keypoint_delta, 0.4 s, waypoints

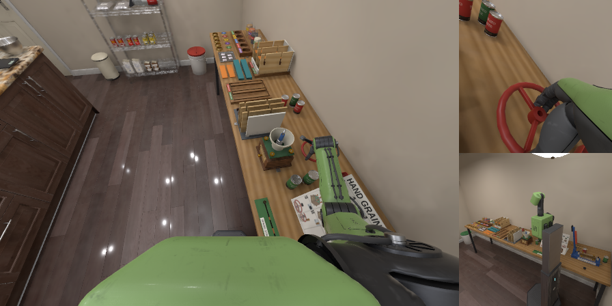R 442 695 433, 0 100 0, 74 0 67, 77, tips 16 0 125, 24 92 125, 6 93 125, -11 43 56. Base. Head 0 58. Camera 803, 0 85 53, 100 0 0

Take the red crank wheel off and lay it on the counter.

R499559499518500505486499495t502533498i499483500m500485499r500500500 B500500500
